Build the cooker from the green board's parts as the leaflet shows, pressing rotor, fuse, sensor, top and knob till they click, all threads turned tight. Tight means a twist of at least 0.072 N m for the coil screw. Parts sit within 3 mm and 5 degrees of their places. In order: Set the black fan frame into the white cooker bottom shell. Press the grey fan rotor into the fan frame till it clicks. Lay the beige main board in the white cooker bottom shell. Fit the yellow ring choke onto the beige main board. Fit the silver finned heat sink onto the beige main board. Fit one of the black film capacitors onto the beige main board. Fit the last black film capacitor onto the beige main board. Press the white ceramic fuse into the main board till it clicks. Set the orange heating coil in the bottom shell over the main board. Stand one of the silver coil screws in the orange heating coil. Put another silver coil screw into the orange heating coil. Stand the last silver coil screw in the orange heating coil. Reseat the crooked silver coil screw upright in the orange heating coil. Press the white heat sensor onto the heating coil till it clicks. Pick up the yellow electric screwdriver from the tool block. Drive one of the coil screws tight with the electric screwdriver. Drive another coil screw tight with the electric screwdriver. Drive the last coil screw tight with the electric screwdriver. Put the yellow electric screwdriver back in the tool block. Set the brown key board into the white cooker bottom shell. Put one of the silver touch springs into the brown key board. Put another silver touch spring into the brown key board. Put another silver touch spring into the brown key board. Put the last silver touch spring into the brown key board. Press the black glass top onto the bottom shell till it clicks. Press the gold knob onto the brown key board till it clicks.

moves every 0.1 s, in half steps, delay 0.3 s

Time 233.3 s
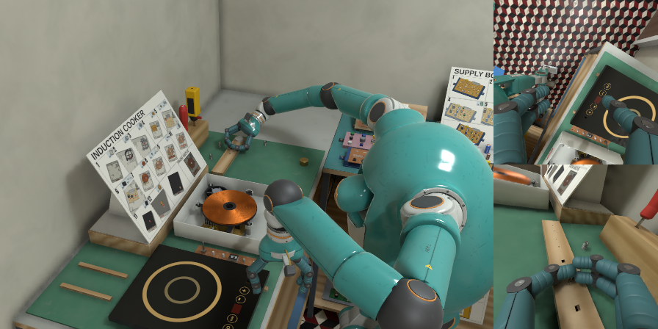C534 R485739633434542438425469559000t500492629i512504629m488505630e576682627 L518696425501600500401501489078t500548646i512453647m488453647e557642363

Rm500499500
hold
R500498500
R501496502
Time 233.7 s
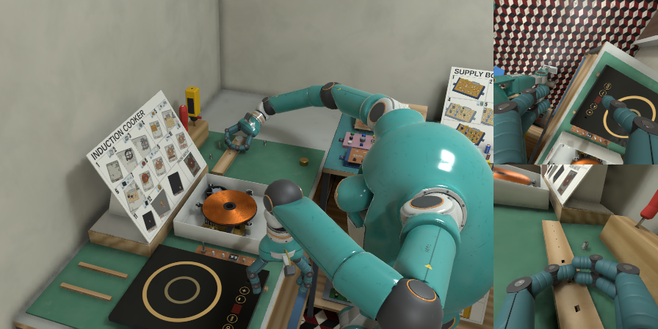C534 R485739633434542438425469559000t500492629i512503629m488505630e576682627 L518696425501600500401501489078t500548646i512453647m488453647e557643363

R501492502
R499488503
R499484503
R502482504
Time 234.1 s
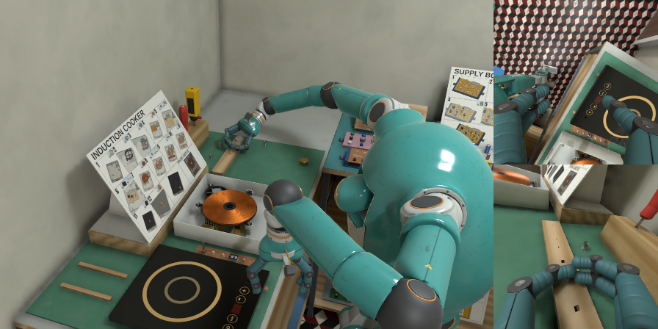C534 R485739633434542438425469559000t500492629i512503630m488504630e576681627 L518696425501600500401501489078t500548646i512453647m488453647e557642363

R502480504
R502478504
R501484502t500501499i500499500m500499499
hold
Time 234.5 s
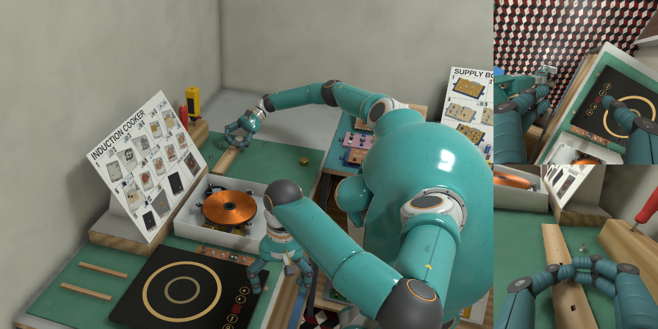C534 R485735634434542438425469559000t500492629i512503630m488504630e577679628 L518696425501600500401501489078t500548646i512453647m488453647e557642363

hold
Rm500499500
hold
hold
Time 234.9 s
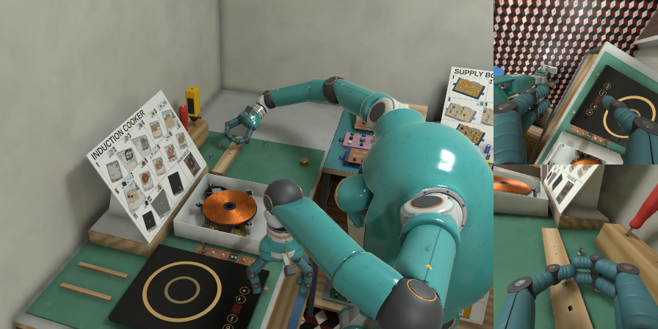C534 R485732634434542438425469559000t500493629i512503630m488504630e578677628 L518696425501600500401501489078t500548646i512453647m488453647e557642363

R502484499513490505500i500501500m500501500
R502468499528478514500t500495501i500506501m500506501
R503472501547464524500t500489502i500513501m500513501
R502490499562452528500t500488501i500515501m500514501
R502498499568446532500
R501500497570446531500
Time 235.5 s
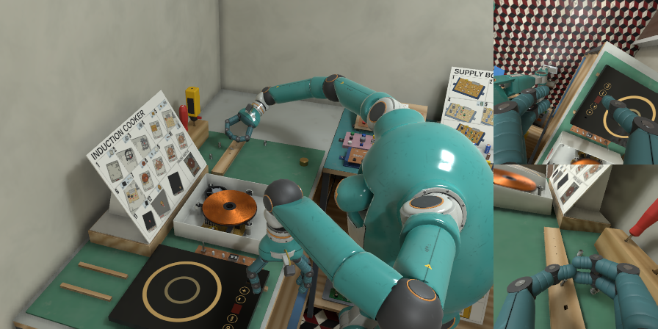C534 R485729635436545438423460550000t500492629i512504630m488505630e578675629 L518696425501600500401501489078t500548646i512453647m488453647e557642363

R503500497570446533500
R503500497569444534500
R503502497565440531500
R503502497561436526500
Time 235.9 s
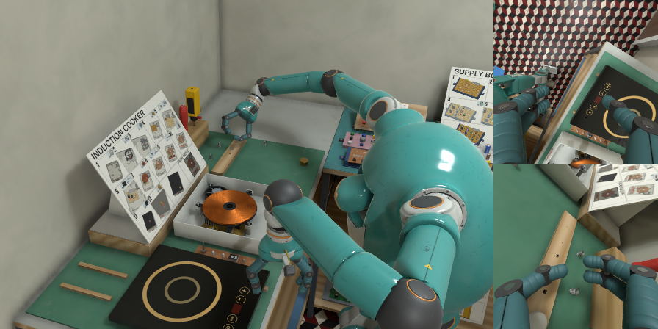C534 R486728634447561441428431494020t500481630i512518631m488518631e576670629 L518696425501600500401501489078t500548646i512453647m488453647e557643363

R501500497555430522500
R502500499551426518500
R501502497550422516500
R503504497550422516500
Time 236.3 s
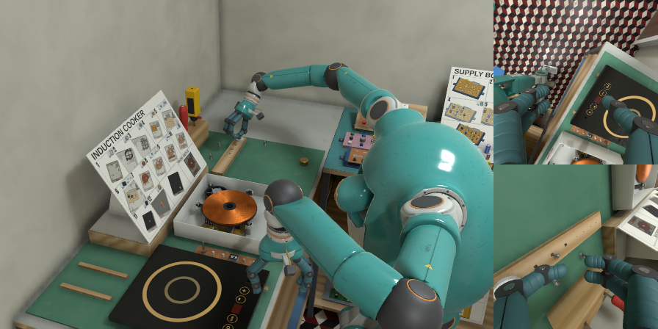C534 R487729634455575452461435434022t500480630i512519631m488519631e578665629 L518696425501600500401501489078t500548646i512453647m488453647e557642363

R503502497550422516500
R503502497547422515500
R501502497544418512500
R503504497540416507500
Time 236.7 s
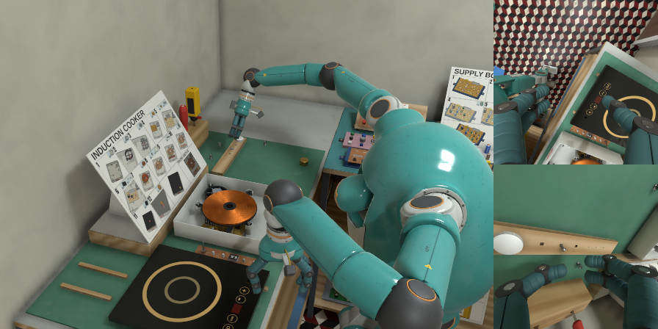C534 R488730634470588463522469408022t500480630i512519631m488519631e574663628 L518696425501600500401501489078t500548646i512453647m488453647e557642363

R501502497533414501500
R501504497526412495500
R501504497524410494500
R501504497526408494500e464496482
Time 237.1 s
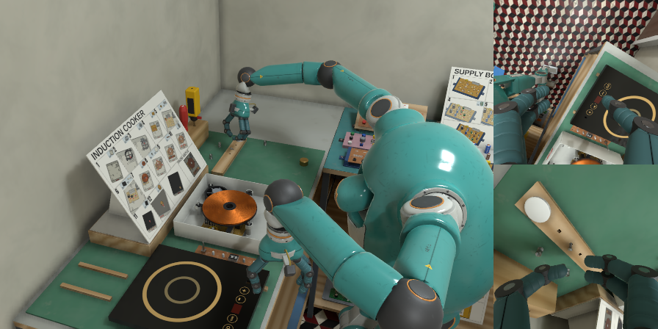C534 R488730633480595475569496428022t500480630i512519631m488519631e572662627 L518696425501600500401501489078t500548646i512453647m488453647e557642363

R500504496526408494500
R500508496523412493500
R503522497521426493500
R503530497516444496500
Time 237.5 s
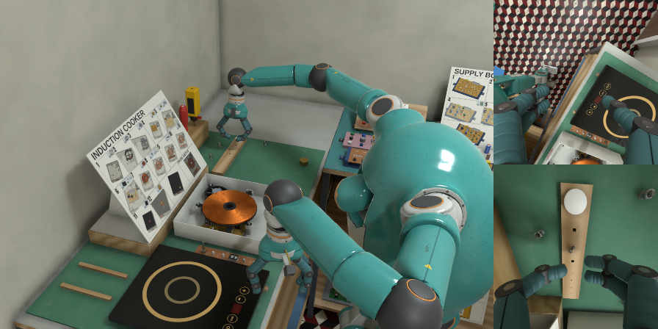C534 R489731633498599488600501495022t500480630i512519631m488519631e562663623 L518696425501600500401501489078t500548646i512453647m488453647e558642363

R502532499508470499500
R502528499
R500518500500500500500
hold
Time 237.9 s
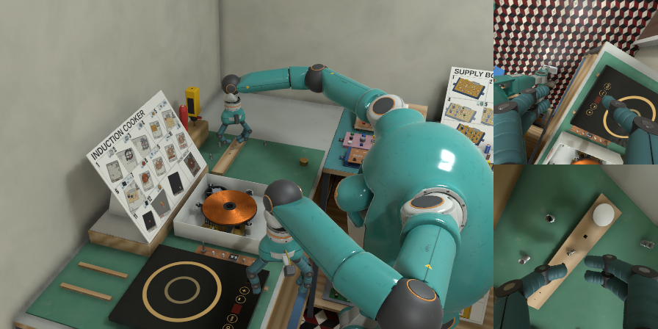C534 R490735633504600501591496540022t500480630i512519631m488519631e561664622 L518696425501600500401501489078t500548646i512453647m488453647e557642363

R500502500
hold
hold
hold
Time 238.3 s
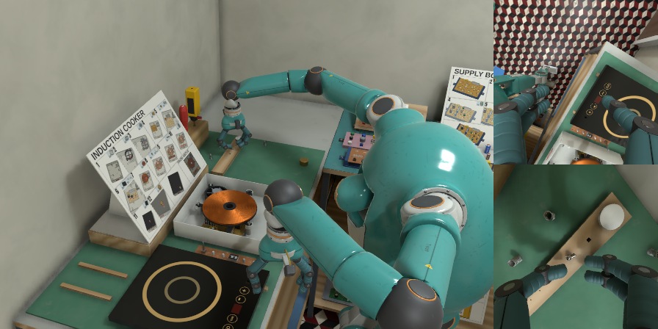C534 R490739633505600502590495544022t500480630i512519631m488519631e560665621 L518696425501600500401501489078t500548646i512453647m488453647e557642363

hold
R498500501
R495502504
R493504505
R492506506
R492504508499500503500
R494504507
R496504506
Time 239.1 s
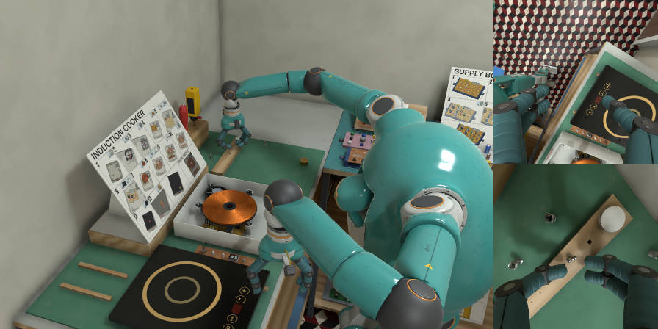C534 R489739633505600502590495544022t500480630i512519631m488519631e559666620 L518696425501600500401501489078t500548646i512453647m488453647e557642363

R496508502
R498508501
R500508500
R500506500
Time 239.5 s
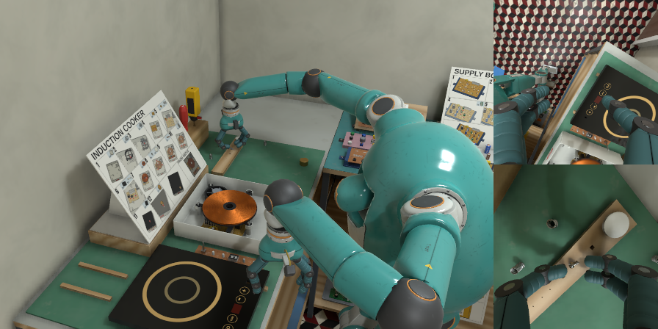C534 R488740635503600502590496544022t500480630i512519631m488519631e558667620 L518696425501600500401501489078t500548646i512453647m488453647e557642363

R500504500
R500504500
R500504500
R500504500
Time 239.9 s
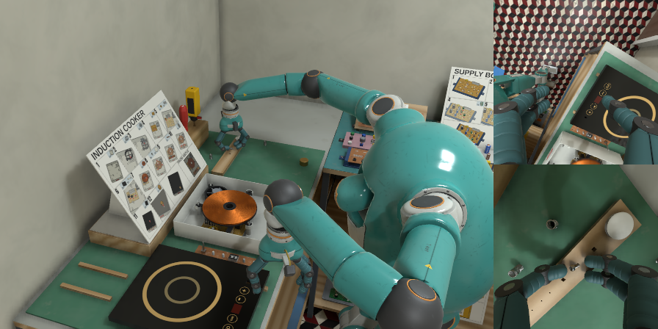C534 R487742635503600502590496544022t500480630i512519631m488519631e558668620 L518696425501600500401501489078t500548646i512453647m488453647e557642363

hold
R500504500
hold
R500500500
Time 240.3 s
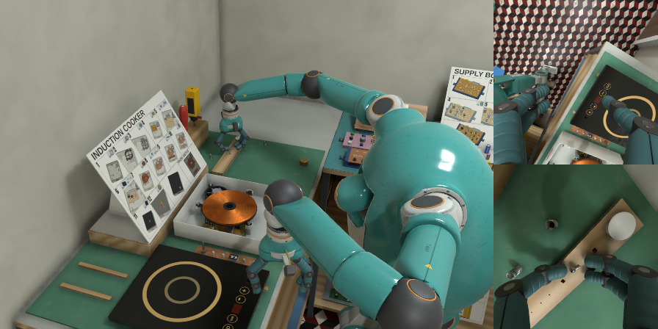C534 R487742635503600502590496544022t500480630i512519631m488519631e558668619 L518696425501600500401501489078t500548646i512453647m488453647e557642363

hold
hold
hold
Rt500499501
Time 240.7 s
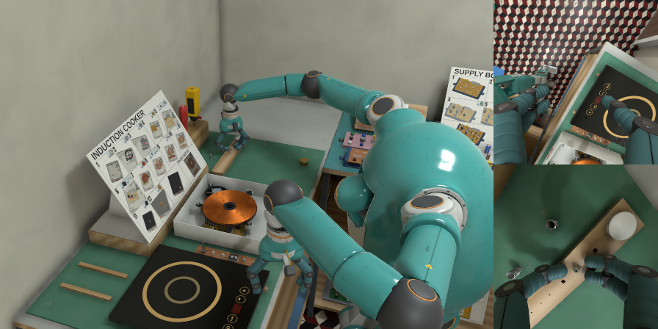C534 R487743635503600502590496544021t500480629i512519631m488519631e558668619 L518696425501600500401501489078t500548646i512453647m488453647e557642363

hold
hold
hold
Rt500499500
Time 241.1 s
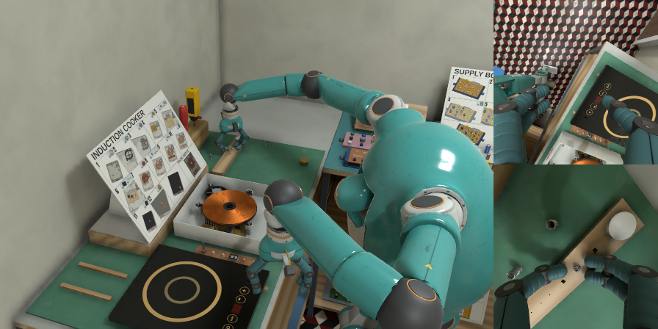C534 R487742635503600502590496544022t500480629i512519631m488519631e558668619 L518696425501600500401501489078t500548646i512453647m488453647e557642363

hold
hold
R503500501
R505500502
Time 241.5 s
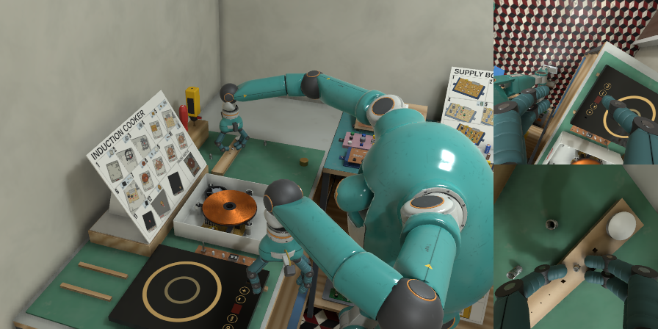C534 R487742635503600502590496544022t500480629i512519631m488519631e558668619 L518696425501600500401501489078t500548646i512453647m488453647e557642363

R506500504
R506498504
R505500502
R505500502t500501500
R505500502
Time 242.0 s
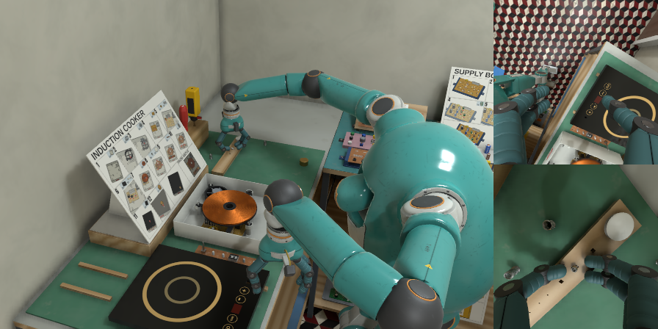C534 R488742635503600502590496544023t500479629i512519631m488519631e559668620 L518696425501600500401501489078t500548646i512453647m488453647e557642363

R505500502
R505500502
hold
hold
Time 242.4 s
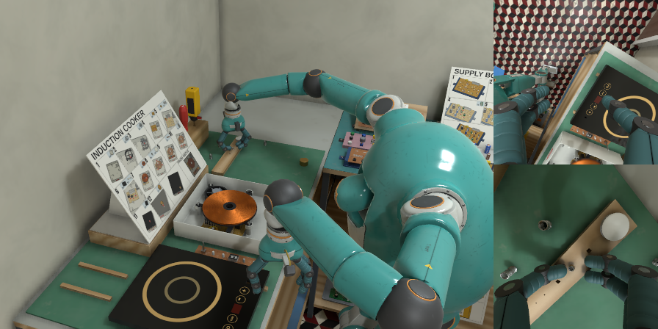C534 R489742636503600502590496544022t500480629i512519631m488519631e560668621 L518696425501600500401501489078t500548646i512453647m488453647e557642363

R497498499
R495496498
R497490497
R500486500
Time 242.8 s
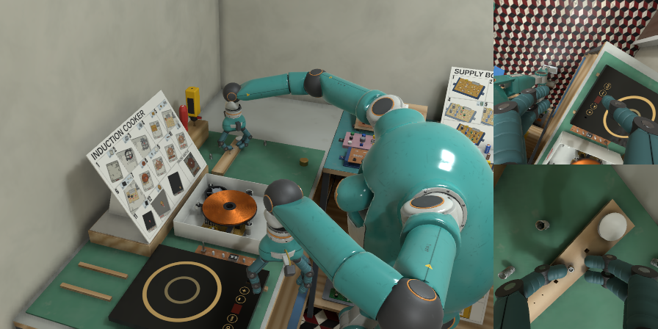C534 R490742636503600502590496544022t500480629i512519631m488519631e560667621 L518696425501600500401501489078t500548646i512453647m488453647e557642363

R501488502
hold
hold
hold
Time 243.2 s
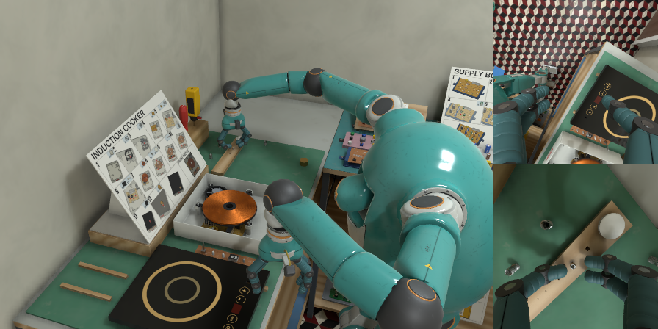C534 R489740636503600502590496544022t500480629i512519631m488519631e560667621 L518696425501600500401501489078t500548646i512453647m488453647e557642363

R498496496i500499500m500499500
R500494494t500502499i500498499m500498499
R501494491t500501500i500499500m500499500
R500498489t500502499i500498499m500498499
R499500487501500497500
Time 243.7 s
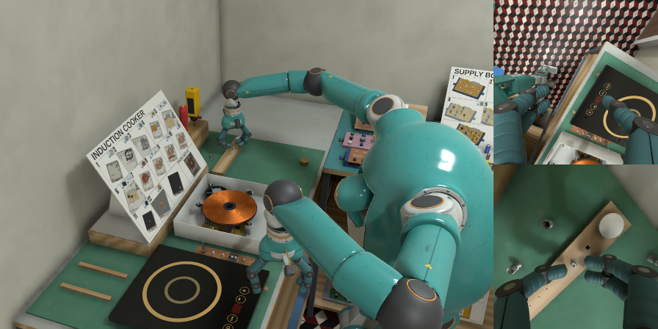C534 R489739635503600502590496544021t500480629i512519631m488519631e560666621 L518696425501600500401501489078t500548646i512453647m488453647e557642363

R500500489t500499500i500499500m500499500
R499500492t500501500i500499500m500499500
Ri500499500m500499500
Rt500502500i500498500m500498500
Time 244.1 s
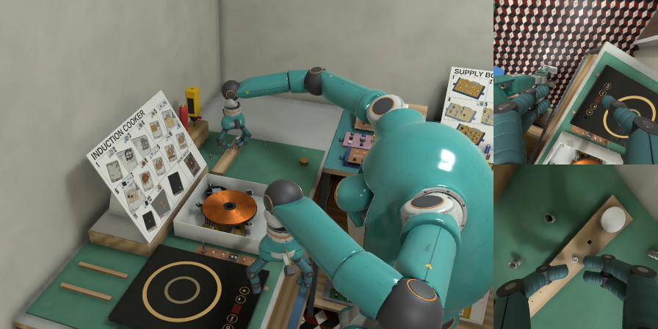C534 R489739633504600502590495544018t500482629i512517630m488517630e560666621 L518696425501600500401501489078t500548646i512453647m488453647e557642363

Rt500501500i500499500m500499500
Rt500501501
Rt500501500i500499500m500499500
Rt500499500i500500501m500500501
Rt500501499i500498500m500499500
Rt500501500i500499500m500500501
R502504504
R500508506t500500501
R501510508
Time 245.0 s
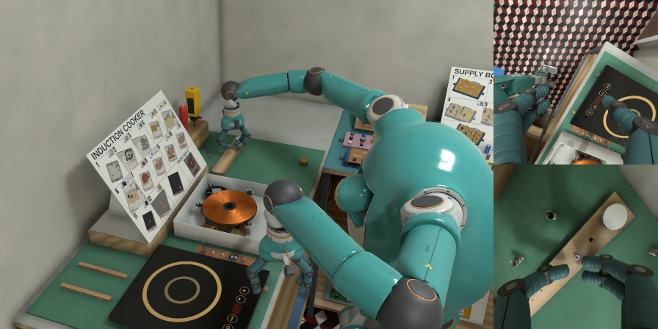C534 R489739632505600502590495544014t500483629i512515631m488515631e560666621 L518696425501600500401501489078t500548646i512453647m488453647e557642363

R500508506500502500500m500500499
R500508504
R499508503
R501508502
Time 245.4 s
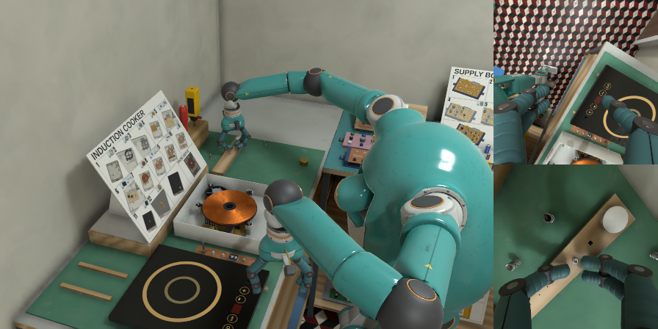C534 R489740634505600502590495544014t500484630i512515630m488515631e560667621 L518696425501600500401501489078t500548646i512453647m488453647e557642363

R500506500
R500504500
R500504500
R500504500
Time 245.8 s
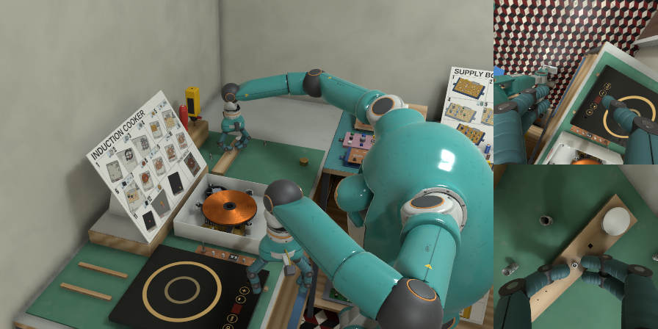C534 R489742634505600502590495543014t500484630i512515630m488515630e559667621 L518696425501600500401501489078t500548646i512453647m488453647e557642363

R500504500
R500504500
R500500500
hold
hold
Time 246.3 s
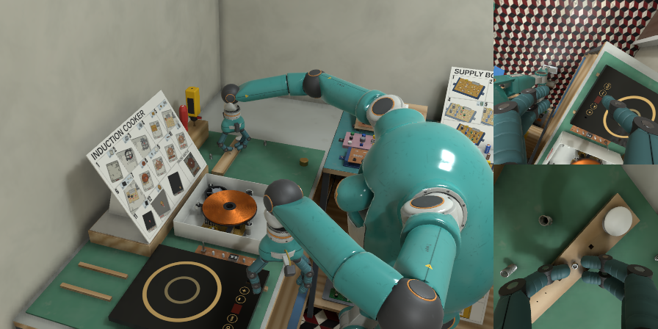C534 R489742634505600502590495543014t500484629i512515630m488515630e559668620 L518696425501600500401501489078t500548646i512453647m488453647e557642363

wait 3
R500500500
R500498500
R501498497
hold
R501502497
hold
R500502500
hold
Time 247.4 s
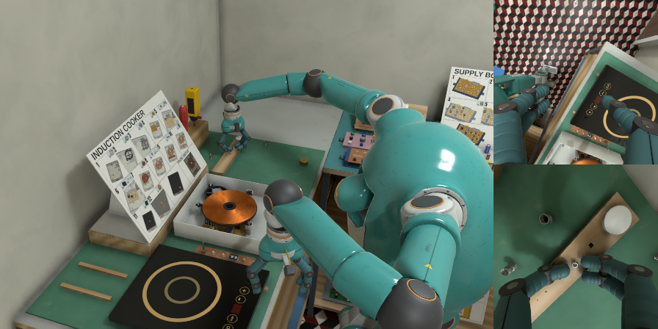C534 R489742634505600502590495543014t500484630i512515630m488515630e559668621 L518696425501600500401501489078t500548646i512453647m488453647e557642363

hold
Rt500505500i500495500m500495500
hold
Ri500495500
Rt500504500i500495500m500495500
Ri500495500m500495500
Rt500498500i500500499m500495500
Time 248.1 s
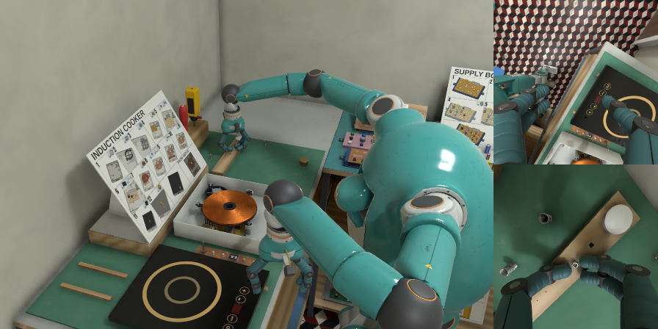C534 R489743633504600502590495543007t500487629i512512631m488512630e560668621 L518696425501600500401501489078t500548646i512453647m488453647e557642363

Rt500499500i500499499m500501500
Rt500502498i500498498m500500499
Rt500505498i500496499m500499499
Rt500505497i500496498m500497498
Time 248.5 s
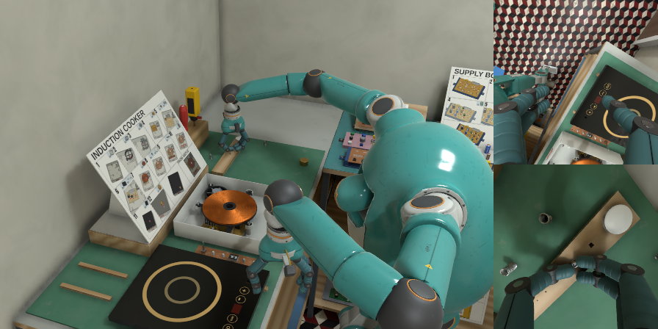C534 R489742634505600502590495543002t500489629i512509631m488506630e560668621 L518696425501600500401501489078t500548646i512453647m488453647e557642363

Rt500504498i500496498
Ri500495498m500498499
hold
R500498500t500503499
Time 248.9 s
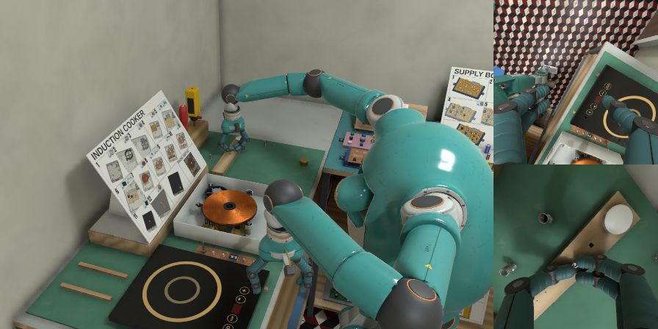C534 R489743634505600502590495543000t500491628i512508630m488506629e560668621 L518696425501600500401501489078t500548646i512453647m488453647e557642363

R500496500i500495498
R500494500
Rt500501500i500496499m500501501
hold
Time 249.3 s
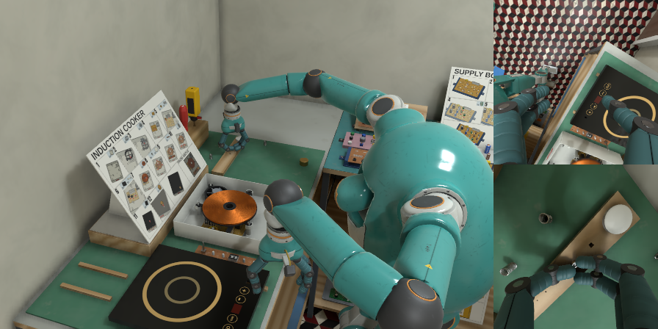C534 R489742633505600502590495543000t500491628i512508630m488504628e560668621 L518696425501600500401501489078t500548646i512453647m488453647e557642363

hold
R500496500
R500490500i500496497
R501482502t500502498
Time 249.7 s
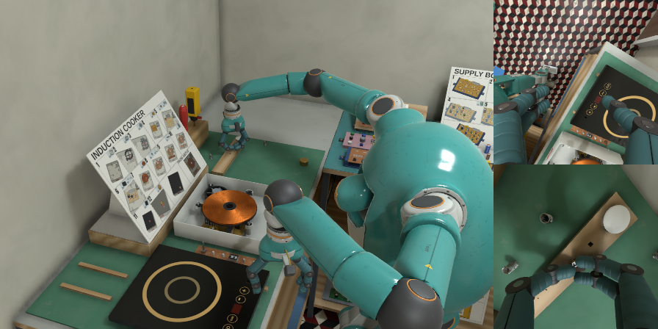C534 R489742633505600502590495543000t500491629i512508631m488505629e560667621 L518696425501600500401501489078t500548646i512453647m488453647e557642363

R500472500
R501450497i500497498
R502434488500502500500
R505448455500518500500
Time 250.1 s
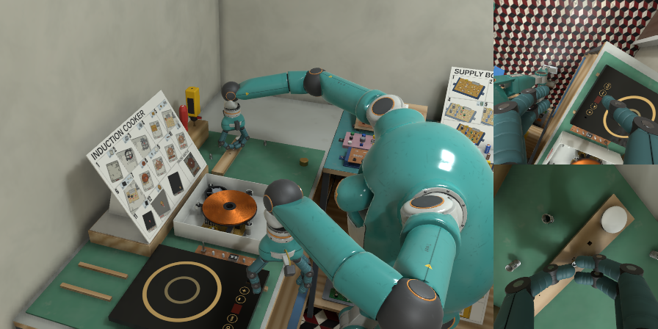C534 R489739634504600502590495543000t500490629i512507631m488505629e560666621 L518696425501600500401501489078t500548646i512453647m488453647e557642363

R507472413500534500500
R511490391499542498500t500502499
R511496387499544498500
R512498389497544499500
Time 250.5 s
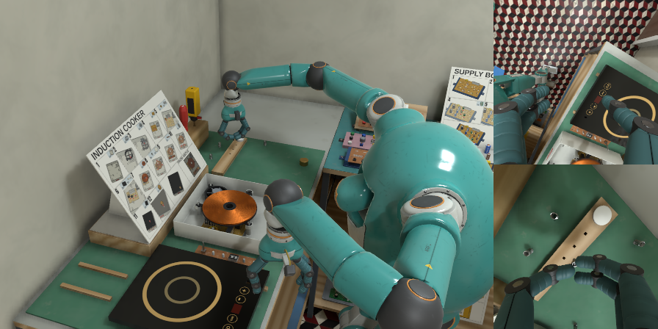C534 R490728629504600502592495538000t500490629i512508631m488505629e562661622 L518696425501600500401501489078t500548646i512453647m488453647e558642363

R512498389498544501500
R512498389498544501500
R511498387497544499500
R510496390497544499500e468500481
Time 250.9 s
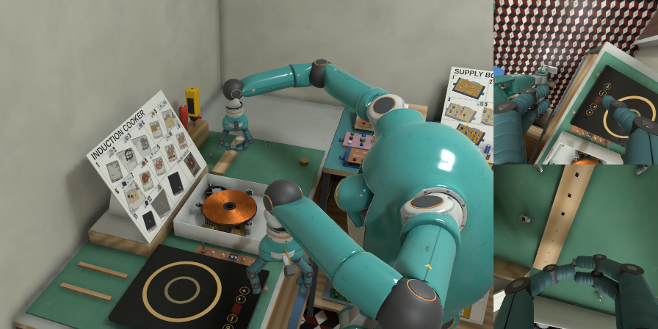C534 R492727606505600501600495508000t500490629i512508631m488505629e562660622 L518696425501600500401501489078t500548646i512453647m488453647e557642363

R510496390499544498500
R512496389499544498500
R510498390497544499500
R509500398498542501500
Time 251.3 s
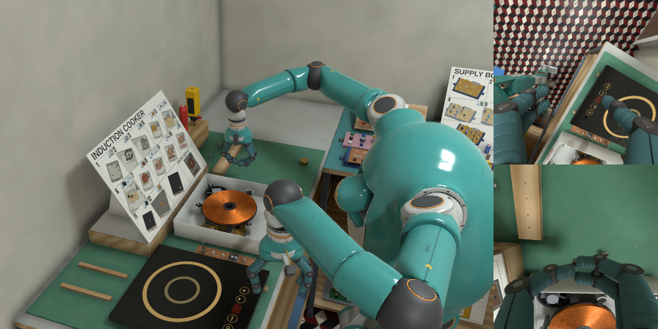C534 R495726582505600499597495476000t500490629i512508631m488505629e558660620 L518696425501600500401501489078t500548646i512453647m488453647e557642363

R507502414498536501500
R506512448497522499500
R503520477499510498500
R500518494500504500500
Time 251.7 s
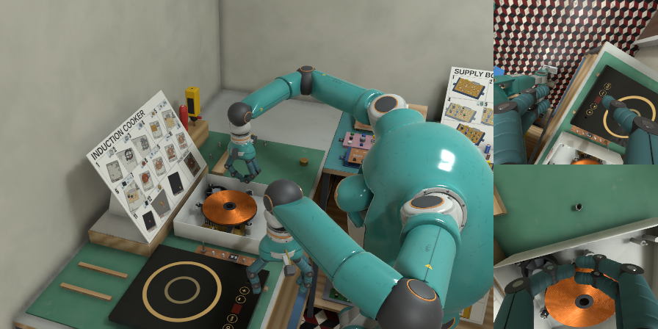C534 R497725558504600498585495447000t500490629i512508631m488505629e549662613 L518696425501600500401501489078t500548646i512453647m488453647e557642363

hold
R500502500
R501502502
R501502502
